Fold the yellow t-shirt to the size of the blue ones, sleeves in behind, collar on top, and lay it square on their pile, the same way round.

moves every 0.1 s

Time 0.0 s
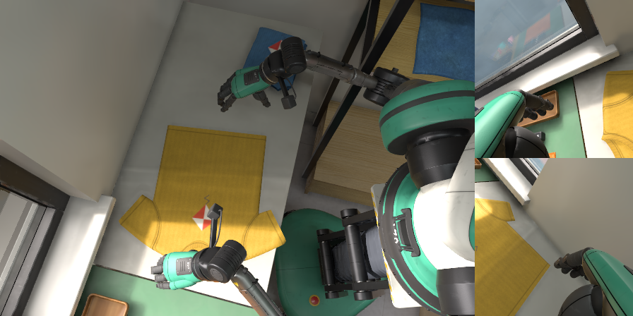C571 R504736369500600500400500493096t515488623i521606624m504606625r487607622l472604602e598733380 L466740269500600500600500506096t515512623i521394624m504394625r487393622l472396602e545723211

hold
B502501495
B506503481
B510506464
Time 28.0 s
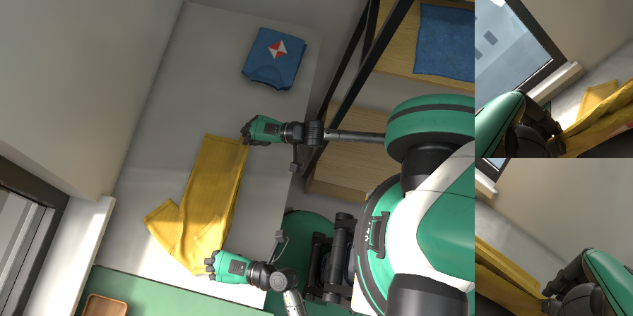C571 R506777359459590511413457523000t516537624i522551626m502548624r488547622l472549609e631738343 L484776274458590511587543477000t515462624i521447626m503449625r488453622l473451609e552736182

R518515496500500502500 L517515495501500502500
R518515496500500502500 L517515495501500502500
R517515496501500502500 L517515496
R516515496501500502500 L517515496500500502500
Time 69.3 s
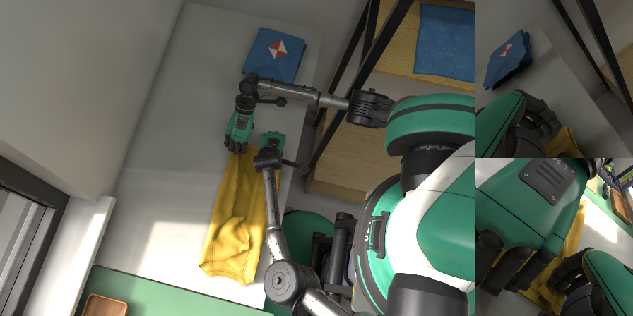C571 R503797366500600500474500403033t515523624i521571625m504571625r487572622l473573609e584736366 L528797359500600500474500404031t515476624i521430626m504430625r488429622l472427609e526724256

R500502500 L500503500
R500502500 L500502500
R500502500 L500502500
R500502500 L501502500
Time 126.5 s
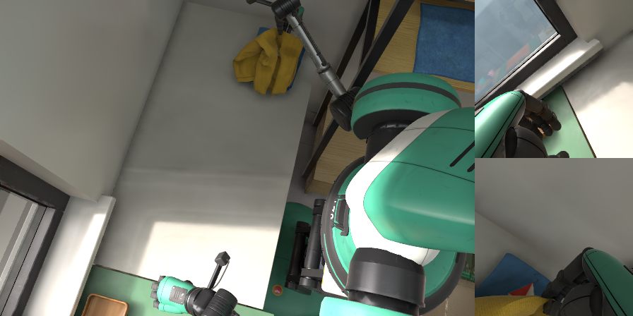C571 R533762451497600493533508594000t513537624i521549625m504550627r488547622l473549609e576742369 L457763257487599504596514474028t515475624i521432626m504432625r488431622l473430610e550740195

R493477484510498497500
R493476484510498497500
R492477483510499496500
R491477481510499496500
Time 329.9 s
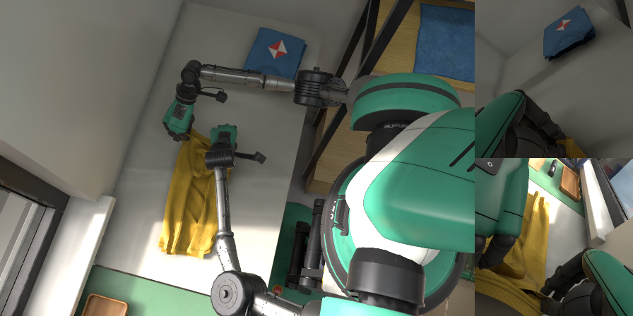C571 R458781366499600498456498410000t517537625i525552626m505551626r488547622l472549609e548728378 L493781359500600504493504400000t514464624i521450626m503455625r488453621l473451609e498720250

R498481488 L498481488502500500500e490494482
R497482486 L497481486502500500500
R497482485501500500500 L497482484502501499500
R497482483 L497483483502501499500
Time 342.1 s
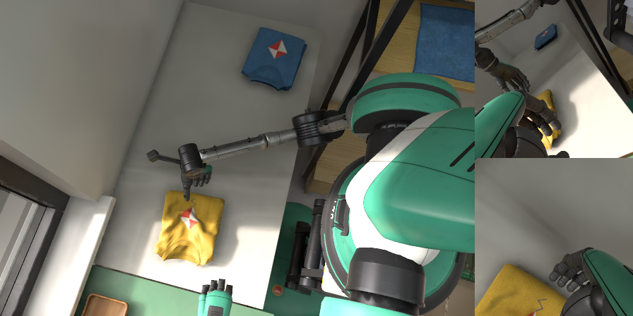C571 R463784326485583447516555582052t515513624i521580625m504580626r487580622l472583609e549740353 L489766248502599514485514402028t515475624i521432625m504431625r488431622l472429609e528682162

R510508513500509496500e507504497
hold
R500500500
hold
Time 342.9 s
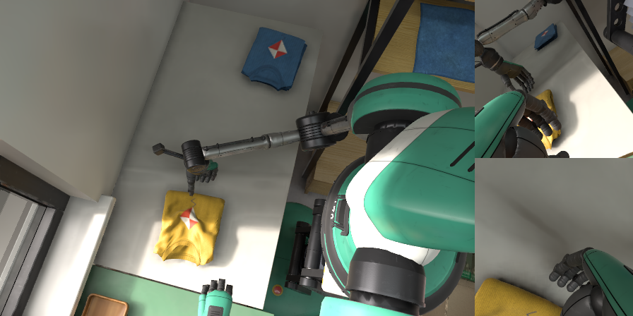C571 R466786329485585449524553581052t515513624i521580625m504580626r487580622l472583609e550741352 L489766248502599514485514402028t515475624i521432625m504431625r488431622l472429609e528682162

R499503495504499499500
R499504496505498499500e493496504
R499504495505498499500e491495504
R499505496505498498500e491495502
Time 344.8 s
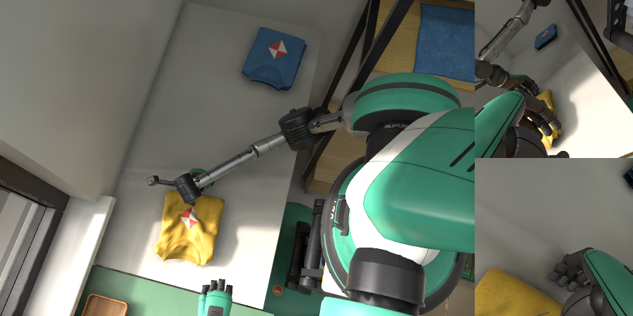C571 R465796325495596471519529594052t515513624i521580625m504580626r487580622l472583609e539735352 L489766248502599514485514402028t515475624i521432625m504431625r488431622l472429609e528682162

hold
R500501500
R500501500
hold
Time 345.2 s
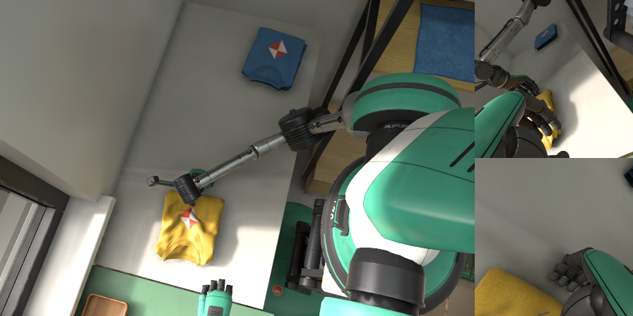C571 R465797324495596471519529594052t515513624i521580625m504580626r487580622l472583609e539735352 L489766248502599514485514402028t515475624i521432625m504431625r488431622l472429609e528682162

R500501500
hold
R501501499
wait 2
R500501500
R500501500500499500500t500503501i500498501m500497500r500497500l500498500
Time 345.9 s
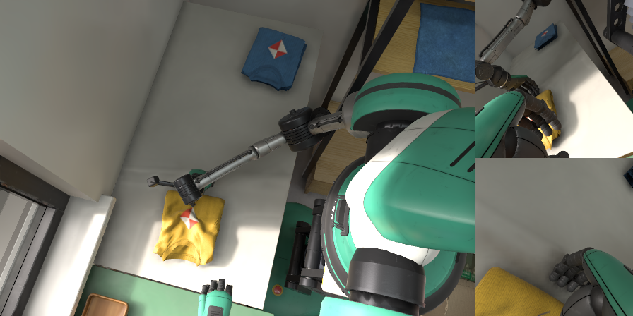C571 R465797324494596472519529594052t515513624i521580625m504580626r487580622l472583609e539735352 L489766248502599514485514402028t515475624i521432625m504431625r488431622l472429609e528682162

R500502498501499500500t500506500i500495500m500495499r500495500l500496500
R500503496503500499500m500495500r500495500l500496500
R499503495504500499500t500505500i500495500m500495500r500495500l500495500
R499503496504500499500t500504500i500496500m500495500r500495500l500495500
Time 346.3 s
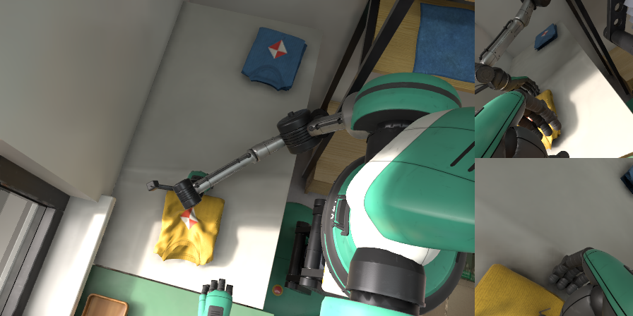C571 R465797324495597476518525595041t515519624i521575625m504575625r487575622l472578609e538734350 L489766248502599514485514402028t515475624i521432625m504431625r488431622l472429609e528682162

R499503496504500499500i500496500m500495500r500495500l500495500
R500503496504500499500t500504500i500496500m500495500r500495500l500495500
R500502497t500504500i500496500m500495500r500495500l501495500
R500502497t500504500i500496500m500495500r500495500l501495500
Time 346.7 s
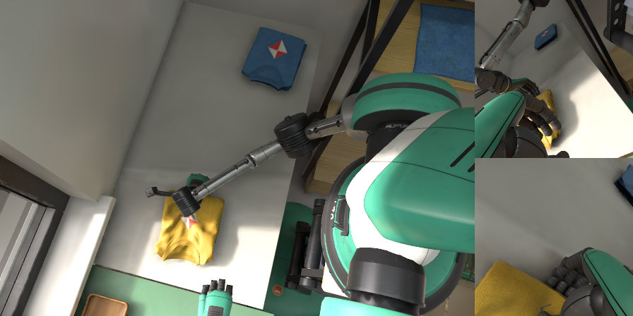C571 R464798322496598481519519596031t515523624i521570625m504568625r487568622l472571609e536733347 L489766248502599514485514402028t515475624i521432625m504431625r488431622l472429609e528682162

R500502497t500504500i500496500m500495500r500495500l500495500
R500502497t500504500i500497500m500495500r500495500l500495500
R499502496t500505500i500497501m500495500r500495500l500495500
R499502496t500505500i500497501m500495500r500495500l500495500
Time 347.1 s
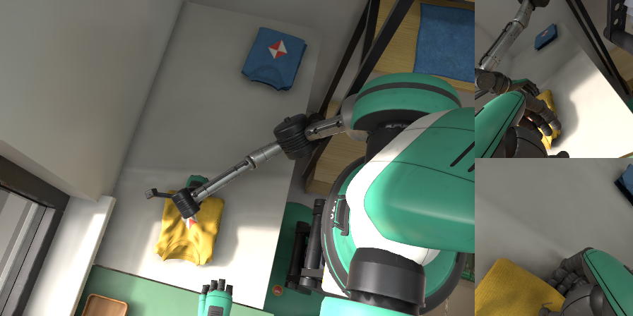C571 R464798321496598481519519596021t515528624i521565625m504562625r487562622l472565609e536733346 L489766248502599514485514402028t515475624i521432625m504431625r488431622l472429609e528682162

R500502496t500505500i500496500m500495500r500495500l500495500
R500503496t500505500i500494500m500495500r500495500l500494500
R499503496t500505500i500494500m500495500r500495500l500494500
R499503496t500505500i500495500m500495500r500494500l500494500
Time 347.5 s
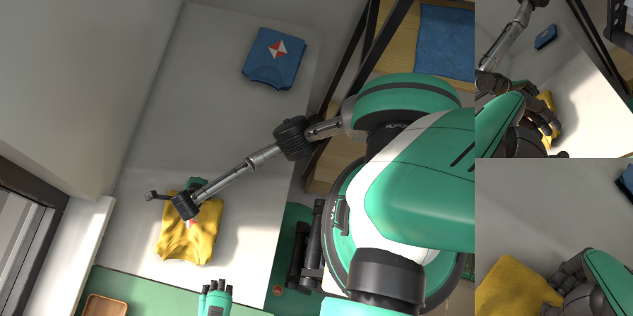C571 R464798320496598481519519596009t515533625i521559625m504556626r487555622l472558609e535733345 L489766248502599514485514402028t515475624i521432625m504431625r488431622l472429609e528682162

R500502496t500506500i500495500m500494500r500494500l500494500
R500502497t500506500i500495500m500494500r500494500l500494500
Rt500507499i500495500m500493499r500495500l500495500
Rt500504499i500494500
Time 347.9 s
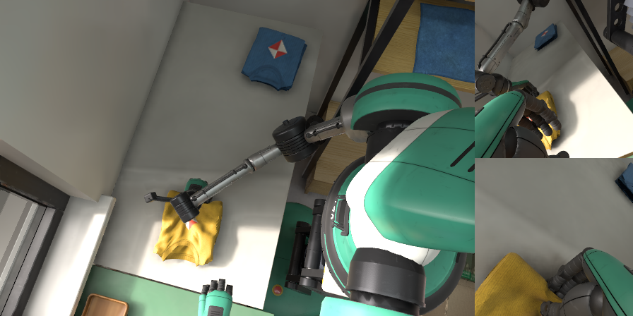C571 R464798319496598481519519596003t515535626i521555626m503551627r487549622l472550610e535733344 L489766248502599514485514402028t515475624i521432625m504431625r488431622l472429609e528682162

Ri500493499m501497499
Rt500508498i500496499m501496498
Rt501517495i500493497m501494497
Rt502526491i499490496m501492496
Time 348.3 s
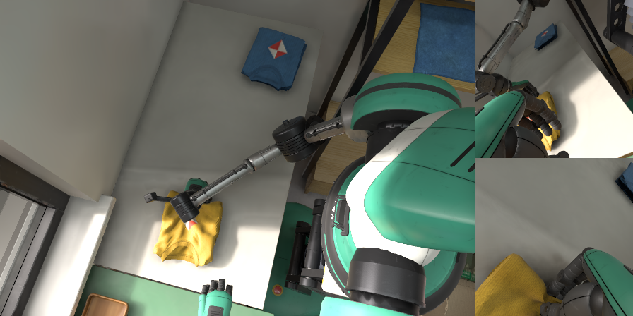C571 R464799319496598481519519596002t515533626i521551626m504550627r487547622l472549610e535733344 L489766248502599514485514402028t515475624i521432625m504431625r488431622l472429609e528682162

Rt503532488i499488494m501491495
hold
Rm500490495
Rt502532488i497487494
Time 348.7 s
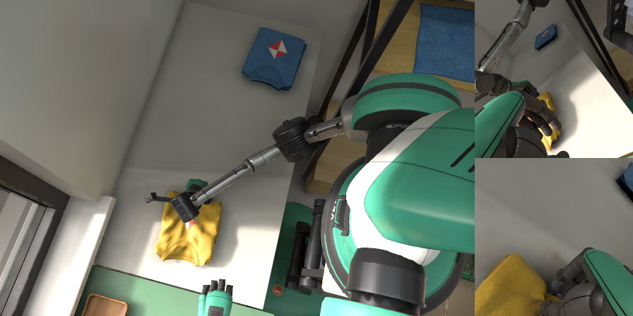C571 R464798319496598481518520596001t516535626i523552626m503550627r487547622l472549610e535733344 L489766248502599514485514402028t515475624i521432625m504431625r488431622l472429609e528682162

Ri497486494
hold
hold
hold
R501501502499501500500
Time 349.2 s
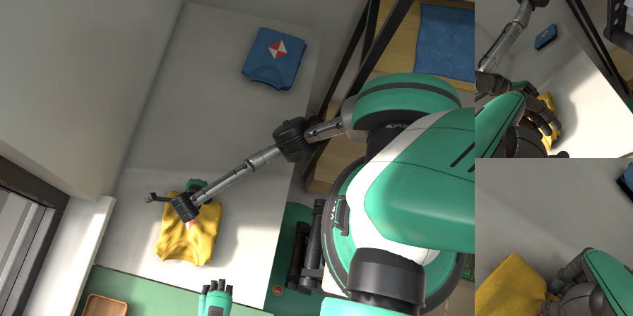C571 R464798319496598481518520596001t515536626i522553626m502551627r487547622l472549610e535733344 L489766248502599514485514402028t515475624i521432625m504431625r488431622l472429609e528682162

R501499504498501500500
R502498506497501501500
R503497507495501501500
R503495507495502501500
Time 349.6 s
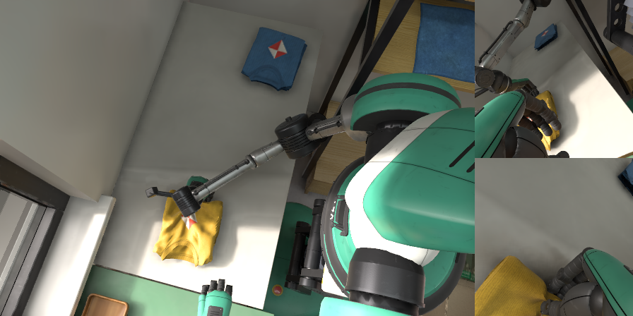C571 R465798321495597476520525595001t515536626i522553626m502551627r487547622l472549610e537734347 L489766248502599514485514402028t515475624i521432625m504431625r488431622l472429609e528682162

R503494508495502501500
R504495509494502501500
R505496510494502502500
R505496511495503502500e509502517
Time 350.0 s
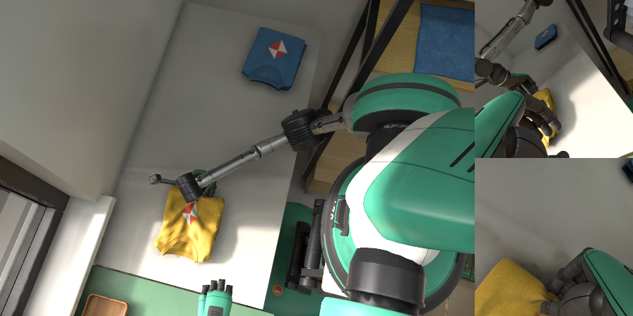C571 R466795324492594468522533592000t515536626i522553626m502551627r487547622l472549610e542736353 L489766248502599514485514402028t515475624i521432625m504431625r488431622l472429609e528682162

R505496512495503501500e508500519
R505495513494503501500e509499519
R506496513494503502500e511500518
R506496513495502502500e512500516
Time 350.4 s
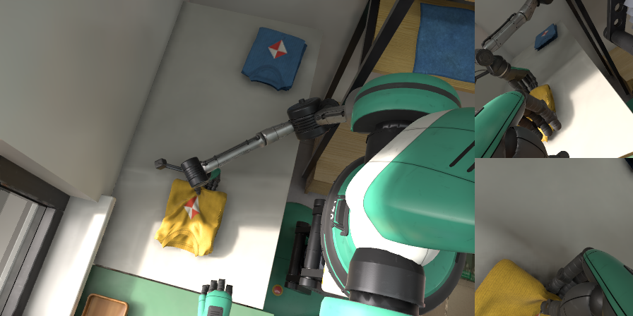C571 R469794329488591461525541588000t515536626i522553626m502551627r487547622l472549610e546736361 L489766248502599514485514402028t515475624i521432625m504431625r488431622l472429609e528682162

R507498513495502501500e512501514
R506498513495502501500
R506498513496502501500
R505498512497502501500
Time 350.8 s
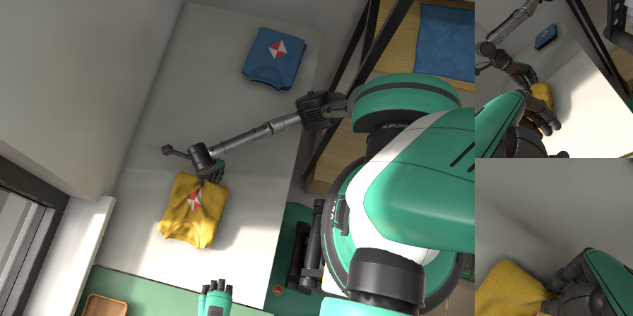C571 R472793334485588455527547584000t516537626i522553626m502550627r487547622l472549610e551737366 L489766248502599514485514402028t515475624i521432625m504431625r488431622l472429609e528682162

R504499510497502501500
R503500505
R501499501
hold
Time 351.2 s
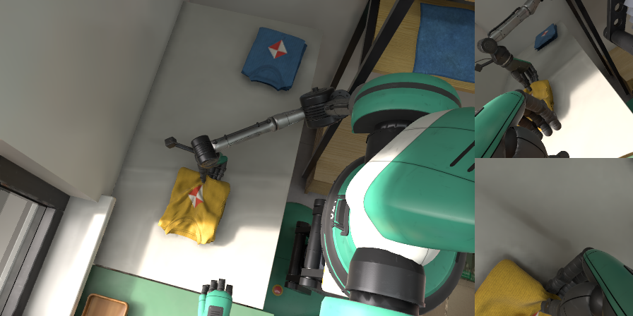C571 R473793337484587453528550582000t516537626i522553626m503550627r487547622l472549610e554737368 L489766248502599514485514402028t515475624i521432625m504431625r488431622l472429609e528682162

hold
hold
hold
Re504506491
R500500500e508512479
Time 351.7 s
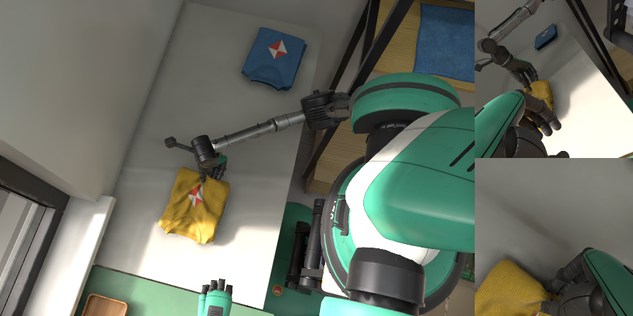C571 R473792337484587453528550582000t516537626i522553626m503550627r487547622l472549610e554738367 L489766248502599514485514402028t515475624i521432625m504431625r488431622l472429609e528682162

R501501499e510515472
Re509514470
R501501500e508512468
R501501500e507509467
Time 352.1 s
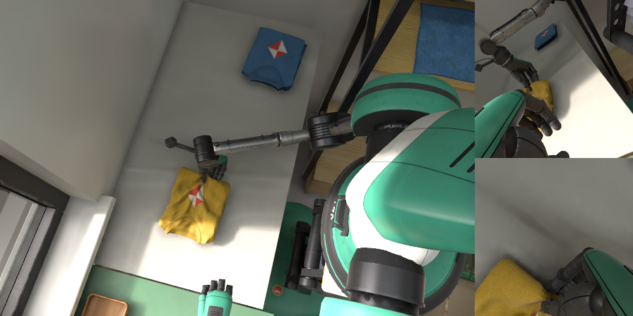C571 R473792337484586452528550582000t516538626i522553626m503550627r487547622l472549610e558744354 L489766248502599514485514402028t515475624i521432625m504431625r488431622l472429609e528682162

R501501500e504505477
Re502502491
hold
hold
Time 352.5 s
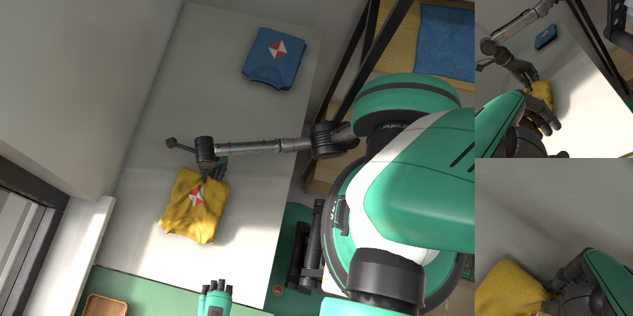C571 R473793337484587453528550582000t516538626i522553626m503550627r487547622l472549610e559745348 L489766248502599514485514402028t515475624i521432625m504431625r488431622l472429609e528682162

R502499504
R505499508499501500500e506500510
R508499511499502501500e508499517
R508498512499502501500e509498520
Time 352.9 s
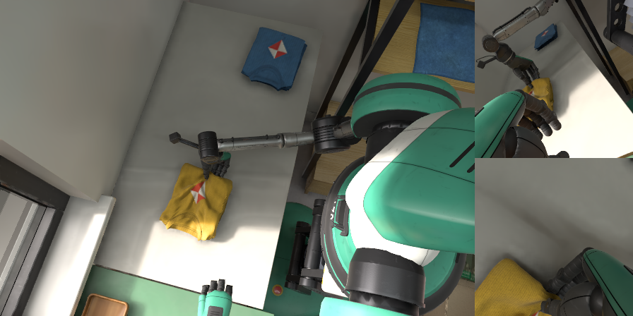C571 R475792340482586452530551581000t516538626i522553626m503550627r487547622l472549610e561745352 L489766248502599514485514402028t515475624i521432625m504431625r488431622l472429609e528682162

R509498513498503500500e509498520
R509498514498503500500e510499515
R510498515499502501500e512500510
R510498515499502501500e513500508
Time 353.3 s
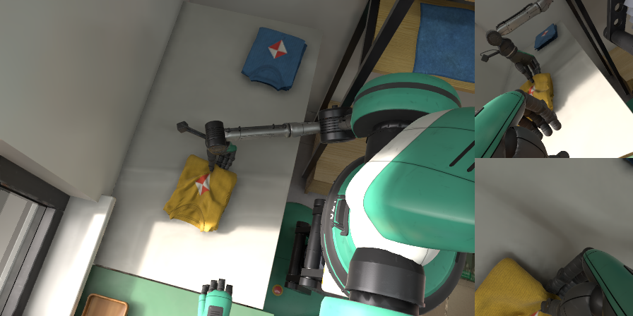C571 R479792346480585451532553579000t516538626i522553626m503550627r487547622l472549610e565744358 L489766248502599514485514402028t515475624i521432625m504431625r488431622l472429609e528682162

R511498516498503500500
R512498517498503500500
R512498517498503501500
R512498518498503501500
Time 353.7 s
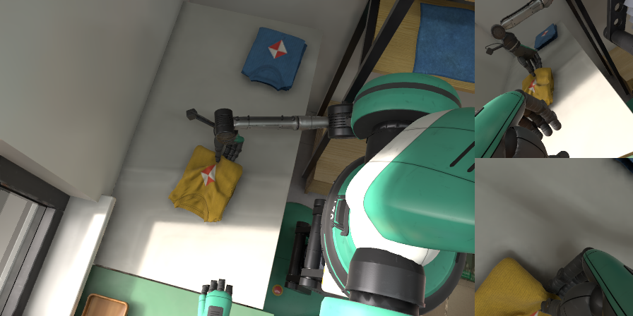C571 R484791354476583450535556575000t516538626i522553626m503550627r487547622l472549610e571744361 L489766248502599514485514402028t515475624i521432625m504431625r488431622l472429609e528682162

R511498518
R512498518499501500500
R512497517498501501500
R511497517
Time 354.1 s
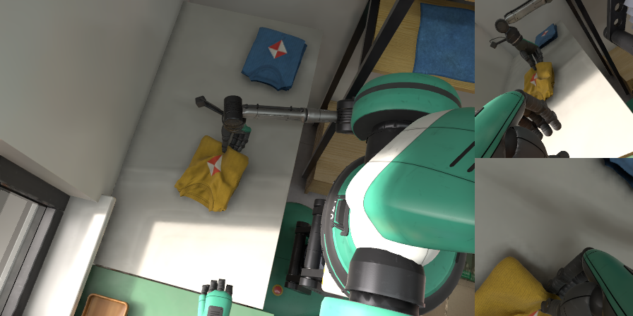C571 R490790361475582448536558573000t516538626i522553626m503550627r487547622l472549610e577744364 L489766248502599514485514402028t515475624i521432625m504431625r488431622l472429609e528682162

R511498517499500501500
R511498517
R511497516499499500500
R510497516498500501500e511495510
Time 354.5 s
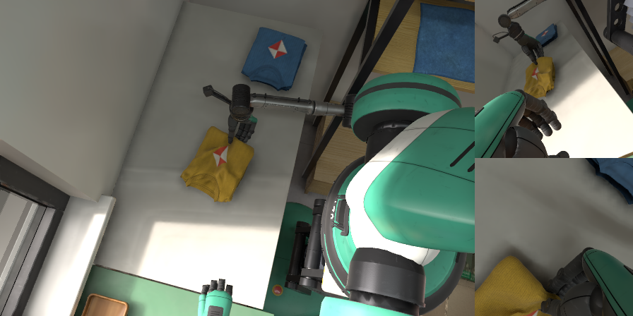C571 R494789368474581447535559573000t516538626i522553626m503550627r487547622l472549610e582743367 L489766248502599514485514402028t515475624i521432625m504431625r488431622l472429609e528682162

R510498515
R509497514
R509498513499500500500
R508498512
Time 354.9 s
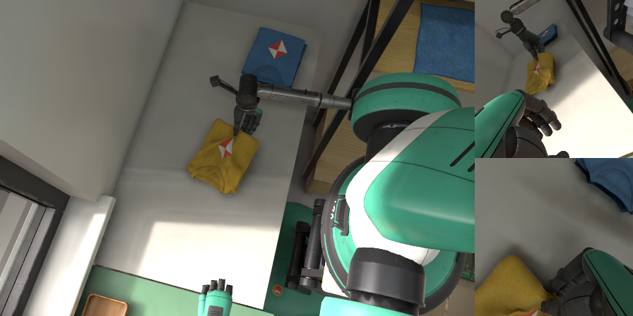C571 R498788374473579445535561571000t516538626i522553626m503550627r487547622l472549610e587741370 L489766248502599514485514402028t515475624i521432625m504431625r488431622l472429609e528682162

R507498511499499501500
R506498509
R504499506
hold
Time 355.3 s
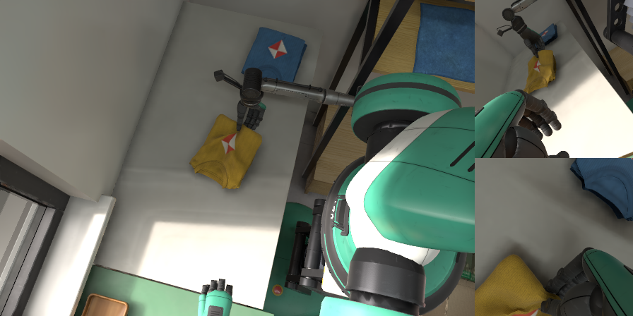C571 R500788378473579445534561571000t516538626i522553626m503550627r487547622l472549610e589740372 L489766248502599514485514402028t515475624i521432625m504431625r488431622l472429609e528682162

R500500500
hold
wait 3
Re499503496
Re496509483
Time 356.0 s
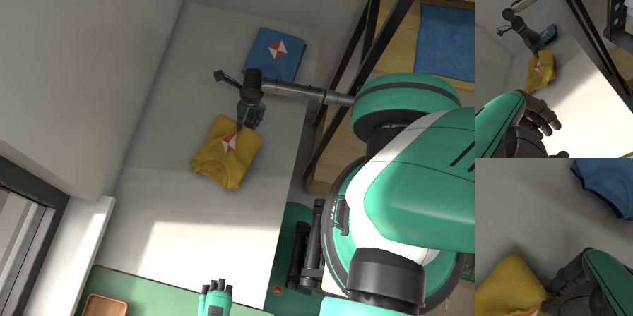C571 R500788377473579445534561571000t516538626i522553626m503550627r487547622l472549610e589740371 L489766248502599514485514402028t515475624i521432625m504431625r488431622l472429609e528682162

Re493513472
R501500499e491513469
Re490512468
Re487510468
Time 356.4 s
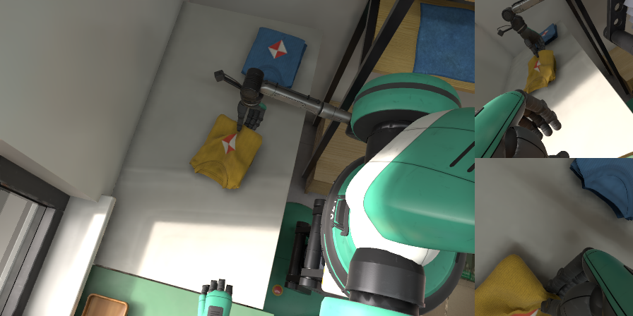C571 R501788377473579444534562571000t516538626i522553626m503550627r487547622l472549610e585746358 L489766248502599514485514402028t515475624i521432625m504431625r488431622l472429609e528682162

R500501500e487507471
Re492504482
hold
hold
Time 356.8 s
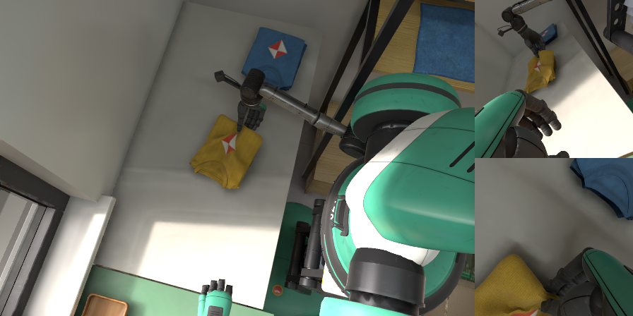C571 R500788377473579445534562571000t516538626i522553626m503550627r487547622l472549610e582748350 L489766248502599514485514402028t515475624i521432625m504431625r488431622l472429609e528682162

R500499500
hold
hold
R502499503
R505498507499499500500e506498510
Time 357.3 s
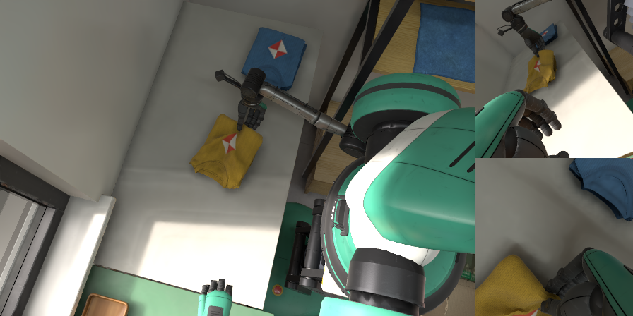C571 R501788378473579445534562571000t516538626i522553626m503550627r487547622l472549610e582748350 L489766248502599514485514402028t515475624i521432625m504431625r488431622l472429609e528682162

R507497510e509497515
R508497511500498500500e509496514
R509497512500498500500e508497510
R509496513499498500500
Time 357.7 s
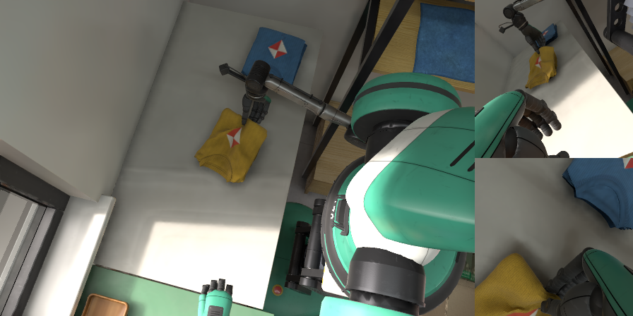C571 R505787383475578443532562572000t516538626i522553626m503550627r487547622l472549610e586746356 L489766248502599514485514402028t515475624i521432625m504431625r488431622l472429609e528682162

R509496513499498501500
R509496514500498501500
R509496515500498500500
R509496516499498500500
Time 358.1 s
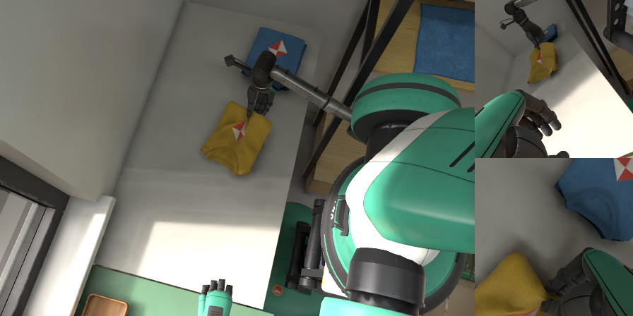C571 R509785389476578442530563572000t516538626i522553626m503550627r487547622l472549610e588745359 L489766248502599514485514402028t515475624i521432625m504431625r488431622l472429609e528682162

R509496516499498500500
R509497516500498500500
R508496516500498500500
R507496515
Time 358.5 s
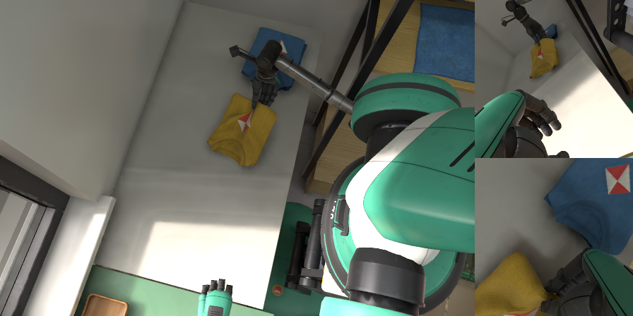C571 R513784396478577441528563572000t516538626i522553626m503550627r487547622l472549610e589744362 L489766248502599514485514402028t515475624i521432625m504431625r488431622l472429609e528682162

R507496514499499501500
R507496514
R506496514500498500500
R505497513
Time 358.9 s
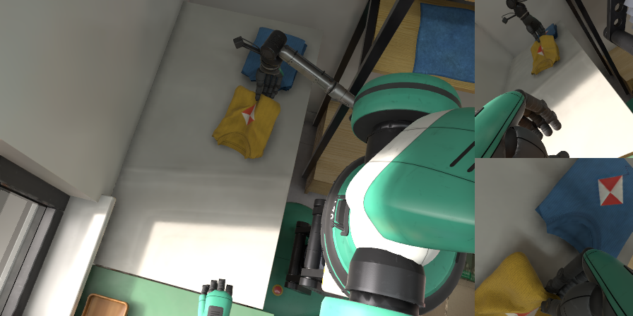C571 R516782402479577440525564573000t516538626i522553626m503550627r487547622l472549610e590743365 L489766248502599514485514402028t515475624i521432625m504431625r488431622l472429609e528682162

R505497511500499500500
R504498509
R502498505
hold
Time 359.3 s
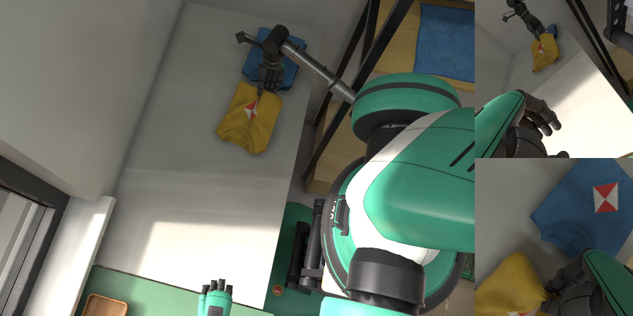C571 R517782405479577439525564573000t516538626i522553626m503550627r487547622l472549610e590742367 L489766248502599514485514402028t515475624i521432625m504431625r488431622l472429609e528682162

hold
R500500500
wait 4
Re490506489
R501500500e481510479
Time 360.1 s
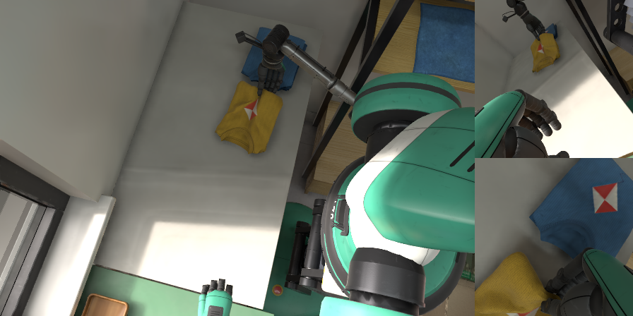C571 R517782406479577440525564573000t516538626i522553626m503550627r487547622l472549610e588743365 L489766248502599514485514402028t515475624i521432625m504431625r488431622l472429609e528682162

R500501499e478510477
Re477508479
R500501499e483505485
hold
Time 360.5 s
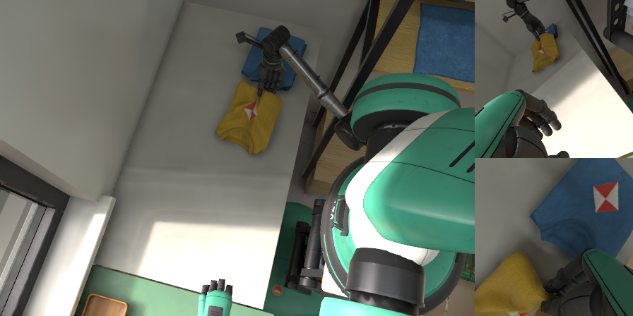C571 R517782405479577439525564572000t516538626i522553626m503550627r487547622l472549610e579747357 L489766248502599514485514402028t515475624i521432625m504431625r488431622l472429609e528682162

hold
R500500500500499500500
hold
hold
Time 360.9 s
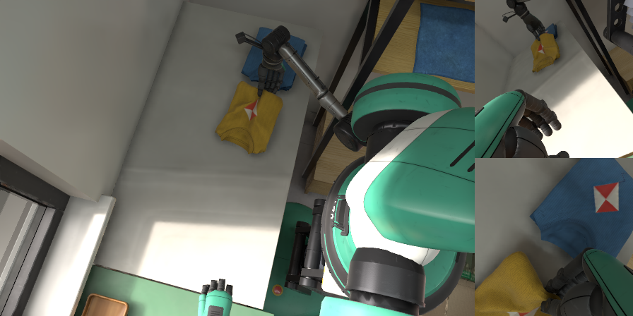C571 R517782405479577439525564573000t516538626i522553626m503550627r487547622l472549610e579747357 L489766248502599514485514402028t515475624i521432625m504431625r488431622l472429609e528682162

R501499503
R503499507e505497508
R504499509e508496511
R504499510501500500500e507496511
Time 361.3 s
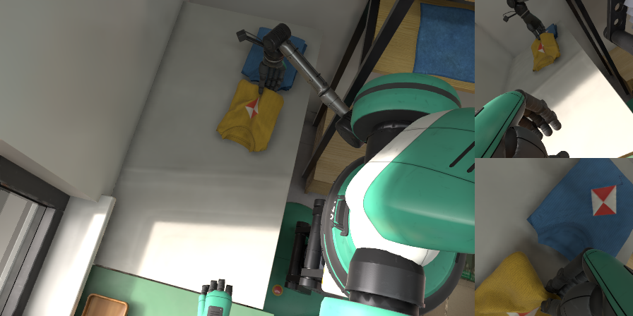C571 R518782408479577439525564573000t516538626i522553626m503550627r487547622l472549610e581746359 L489766248502599514485514402028t515475624i521432625m504431625r488431622l472429609e528682162

R504499511e504498509
R504500511501500500500
R504500512
R504499513502499499500
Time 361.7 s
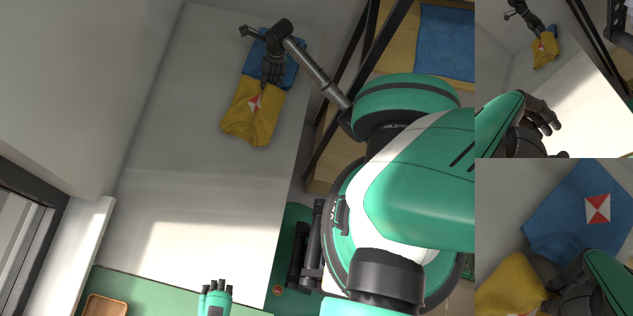C571 R520782413480578440525563574000t516538626i522553626m503550627r487547622l472549610e582745363 L489766248502599514485514402028t515475624i521432625m504431625r488431622l472429609e528682162

R505499513
R505499513
R505499514501500500500
R505499514502500500500
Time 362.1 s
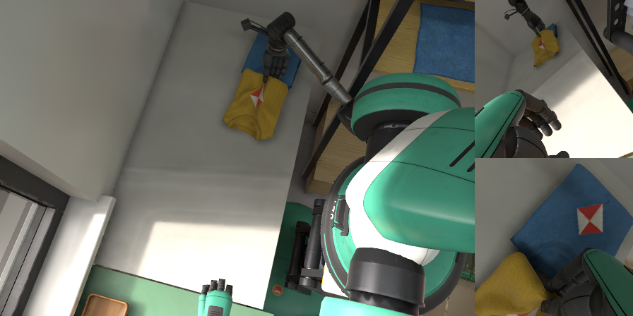C571 R522782419481579441525561575000t516538626i522553626m503550627r487547622l472549610e582743366 L489766248502599514485514402028t515475624i521432625m504431625r488431622l472429609e528682162

R505499514502500500500
R505500514502500499500
R505500514503500499500
R505500513503500499500
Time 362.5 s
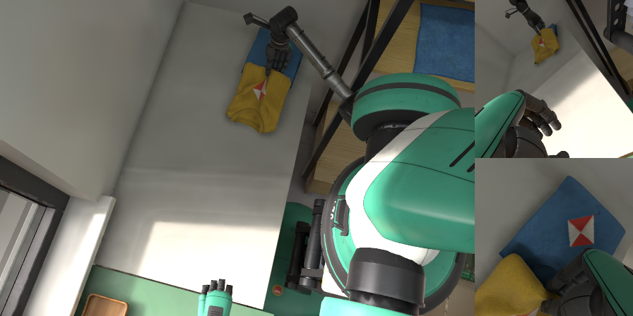C571 R524782425482581444525559577000t516538626i522553626m503550627r487547622l472549610e583742369 L489766248502599514485514402028t515475624i521432625m504431625r488431622l472429609e528682162

R505500512502500499500
R504500513502500500500
R504500513503500500500
R504500511
